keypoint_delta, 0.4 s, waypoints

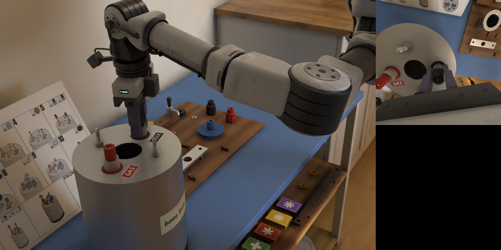R -121 496 845, 0 100 0, 23 0 97, 25. Base. Camera 776, -2 51 86, 100 5 0

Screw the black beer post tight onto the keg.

R501500501489500491507500509 B499500500
